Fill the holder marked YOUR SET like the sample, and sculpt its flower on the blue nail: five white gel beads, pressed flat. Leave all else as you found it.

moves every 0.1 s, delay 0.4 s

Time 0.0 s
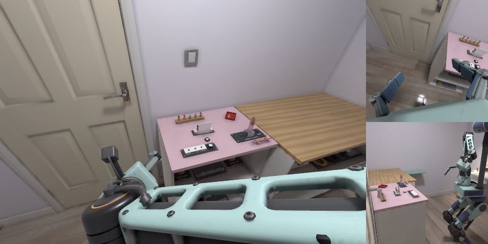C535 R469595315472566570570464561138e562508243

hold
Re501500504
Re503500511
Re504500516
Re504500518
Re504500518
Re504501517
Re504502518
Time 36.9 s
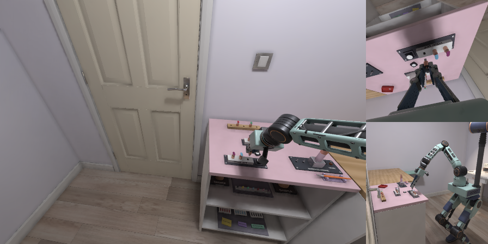C535 R585627370508585553401500514014e605533257

hold
hold
hold
hold
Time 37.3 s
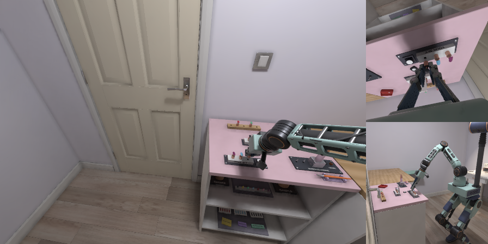C535 R585631370507585552401500514014e606533259

R500503500
R500505500
R500505500
R500504500
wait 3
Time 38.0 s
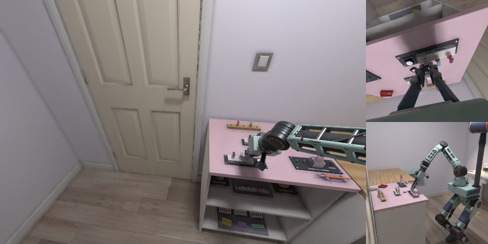C535 R585632370507585552401500514014e606533259

R500504500
R500508500
R500506500
R500502500500500500511
hold
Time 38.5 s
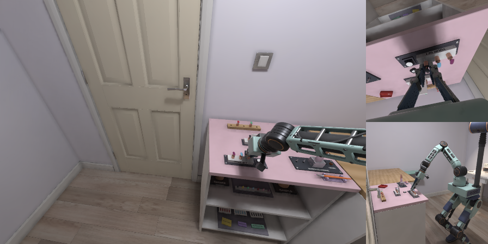C535 R584633370507585552401500514014e606534260

hold
hold
R500497500
R500487500
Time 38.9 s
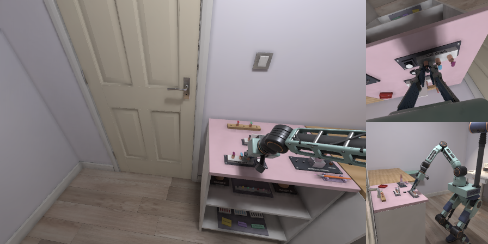C535 R585635370507585552401500514016e606534261

R502475499
R509469496500504503500
R520470492499510506500e503502476
R533481488498516510500
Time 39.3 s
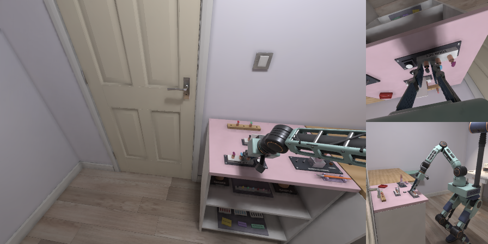C535 R585635370507585552401500514025e606534261

R542494485498520513500
R546501483498522513500
R547501482498523512500
R546500483498523512500e507510485
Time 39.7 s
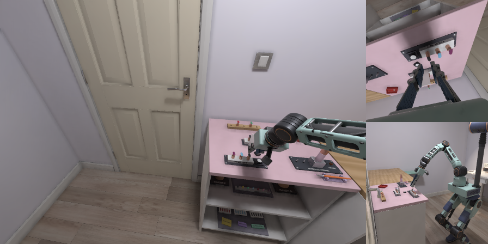C535 R589623368508586551402496521025e605533253

R547501482498523512500
R546501483497523511500
R546500483497523511500
R546500483497524511500
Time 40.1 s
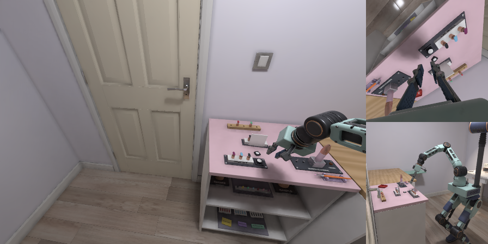C535 R608621361506588546417479551025e608536244

R547501482497524510500e505507499
R546501483497524509500
R546501483498524509500
R544500484498523508500
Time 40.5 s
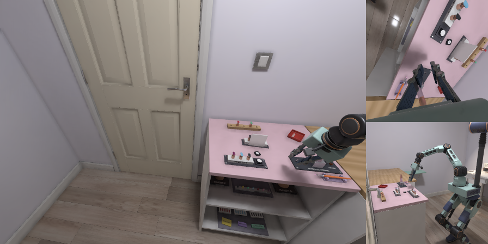C535 R629621354505591541445469577025e611540240

R541501485497521508500
R534504488497518506500
R525507493498514504500
R514509498499508502500
